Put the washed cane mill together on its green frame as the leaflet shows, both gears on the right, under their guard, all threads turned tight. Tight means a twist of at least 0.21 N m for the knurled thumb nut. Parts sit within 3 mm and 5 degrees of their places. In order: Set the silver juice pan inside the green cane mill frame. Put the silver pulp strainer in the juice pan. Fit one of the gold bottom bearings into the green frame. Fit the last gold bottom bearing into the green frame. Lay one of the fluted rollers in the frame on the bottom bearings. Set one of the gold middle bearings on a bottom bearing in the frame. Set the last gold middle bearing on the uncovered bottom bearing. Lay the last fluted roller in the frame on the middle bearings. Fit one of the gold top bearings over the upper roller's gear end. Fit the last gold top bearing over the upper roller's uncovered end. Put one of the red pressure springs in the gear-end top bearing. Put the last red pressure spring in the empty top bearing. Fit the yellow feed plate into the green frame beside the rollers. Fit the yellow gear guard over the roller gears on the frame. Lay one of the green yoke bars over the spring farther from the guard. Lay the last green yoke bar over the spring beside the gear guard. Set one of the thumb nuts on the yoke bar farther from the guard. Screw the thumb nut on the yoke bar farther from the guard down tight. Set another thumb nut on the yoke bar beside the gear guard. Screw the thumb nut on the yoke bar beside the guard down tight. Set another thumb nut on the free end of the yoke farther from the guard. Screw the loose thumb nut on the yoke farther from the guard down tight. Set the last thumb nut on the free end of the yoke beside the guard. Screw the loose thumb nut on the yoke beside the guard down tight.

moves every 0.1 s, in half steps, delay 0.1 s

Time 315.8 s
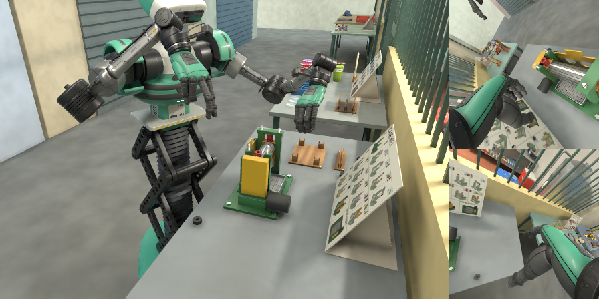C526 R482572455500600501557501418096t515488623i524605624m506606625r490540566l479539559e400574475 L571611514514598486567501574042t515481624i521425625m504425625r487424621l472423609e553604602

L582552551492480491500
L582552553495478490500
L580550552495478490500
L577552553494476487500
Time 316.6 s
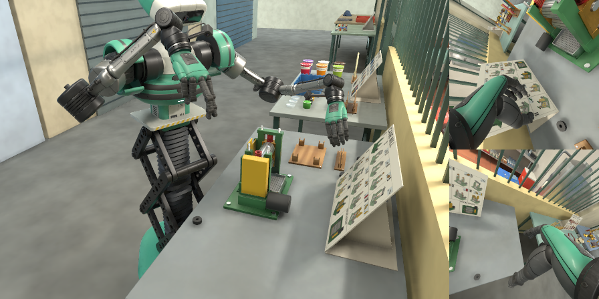C526 R482572455500600501557501418096t515488623i524605624m506606625r490540566l479539559e400574475 L604632535532594485541501591042t515481624i521425625m504425625r487424621l472423609e551610624

L577558549497470484500
L578558543497470484500
L581558535497470484500
L582560525499470483500
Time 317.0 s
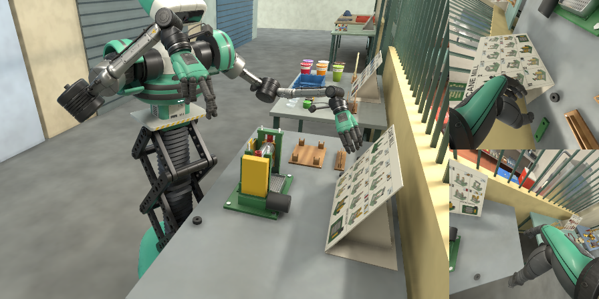C526 R482572455500600501557501418096t515488623i524605624m506606625r490540566l479539559e400574475 L622644546544589490520500598042t515481624i521425625m504425625r487424621l472423609e549613630

L583560515499472483500
L583554504499474485500
L579548497501476485500
L561536493502482488500
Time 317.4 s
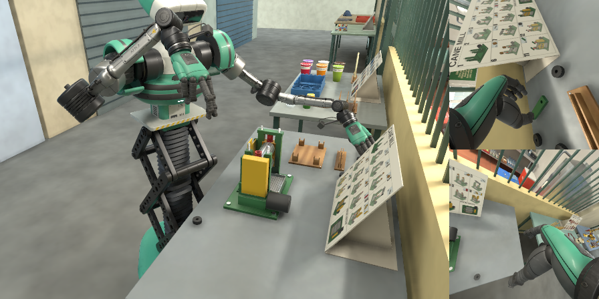C526 R482572455500600501557500418096t515488623i524605624m506606625r490540566l479539559e400574475 L640656549554584500500500600042t515482624i521425625m504425625r487424621l472423609e549614624

L539522492501488492500
L519508494
L506502496
hold
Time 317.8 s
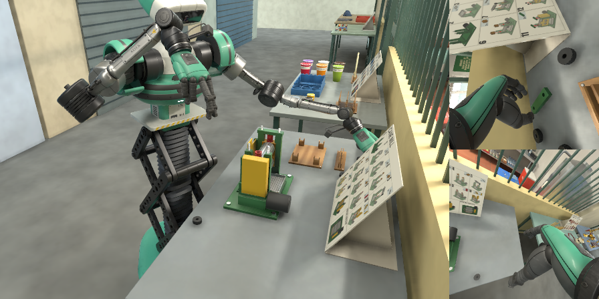C526 R482572455500600501557501418096t515488623i524605624m506606625r490540566l479539559e400574475 L648661549558581505492500600042t515482624i521425625m504425625r487424621l472423609e550612614

hold
hold
L500500500
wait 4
L501498498
hold
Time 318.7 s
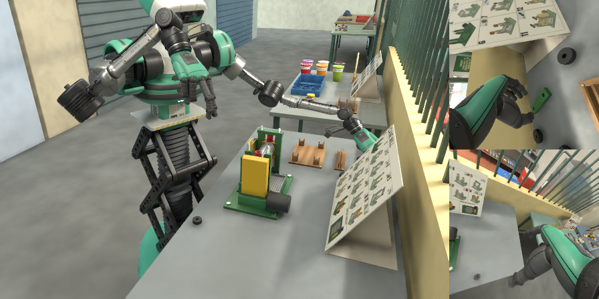C526 R482572455500600501557501418096t515488623i524605624m506606625r490540566l479539559e400574475 L648661549558581505492500600042t515482624i521425625m504425625r487424621l472423609e550612614

hold
hold
L501514498
L501528498500498500500
L499534497
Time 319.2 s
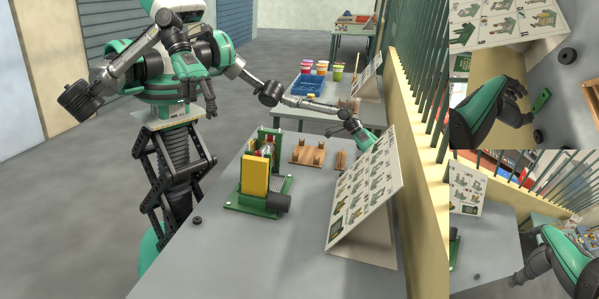C526 R482572455500600501557501418096t515488623i524605624m506606625r490540566l479539559e400574475 L649662548558581505492500600042t515482624i521425625m504425625r487424621l472423609e550612613

L499534497
L499532497
L500526500
L500514500
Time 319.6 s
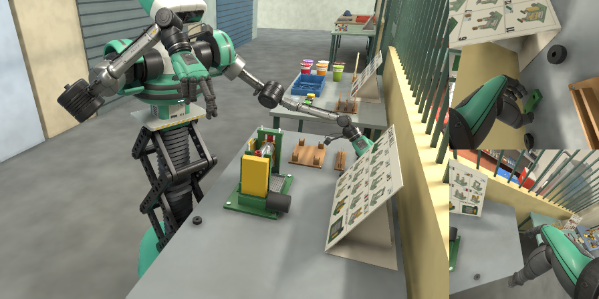C526 R482572455500600501557501418096t515488623i524605624m506606625r490540566l479539559e400574475 L649670548558582505491500600042t515482624i521425625m504425625r487424621l472423609e550612609

hold
hold
Lt500497500i500502500m500503500r500503500l500502500
Lt500491500i500508500m500508500r500508500l500508500
Lt500488500i500512500m500512500r500512500l500511500
